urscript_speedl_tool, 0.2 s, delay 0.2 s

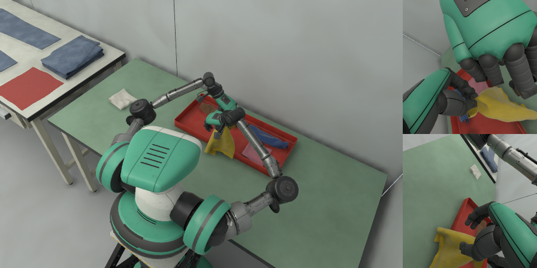R 87 1038 919, 14 97 20, -80 -1 59, 34, tips 15 22 124, 23 71 125, 6 71 125, -10 40 66, -21 39 60. L 143 1048 1000, 6 100 7, -82 1 57, 0, tips 15 -40 125, 23 -52 126, 7 -52 125, -10 -43 56, -22 -42 51. Base. Camera 1274, 2 76 65, 100 -3 0

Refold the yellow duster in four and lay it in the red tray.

speedl(in_tool([0.043, -0.041, -0.013, -0.02, -0.12, 0.28]), a=5) # right
rq_move(164) # right
set_thumb([0.000, 0.000, 0.000]) # right
set_index([0.000, 0.000, 0.000]) # right
set_middle([0.000, 0.000, 0.000]) # right
set_ring([0.000, 0.000, 0.000]) # right
set_little([0.000, 0.000, 0.000]) # right
speedl(in_tool([0.000, 0.000, 0.000, 0.00, 0.00, 0.00]), a=5) # left
rq_move(255) # left
set_thumb([0.000, 0.000, 0.000]) # left
set_index([0.000, 0.000, 0.000]) # left
set_middle([0.000, 0.000, 0.000]) # left
set_ring([0.000, 0.000, 0.000]) # left
set_little([0.000, 0.000, 0.000]) # left
set_base([0.000, 0.000, 0.00])
